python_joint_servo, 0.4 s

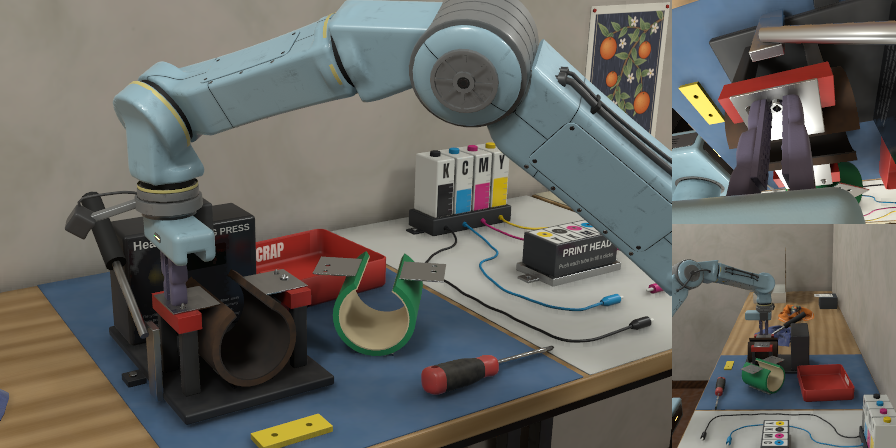R joints -60 45 -25 68 -6 84 103, 476 458 125, 0 0 -100, 100 -1 0, 10. Torso joints 415. Camera -409 760 497, 83 -47 -31, -49 -87 0
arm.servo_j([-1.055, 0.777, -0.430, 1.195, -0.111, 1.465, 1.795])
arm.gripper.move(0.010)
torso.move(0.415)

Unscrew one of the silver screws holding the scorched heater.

arm.servo_j([-0.939, 0.756, -0.188, 1.186, -0.282, 1.441, 0.999])
arm.gripper.move(0.000)
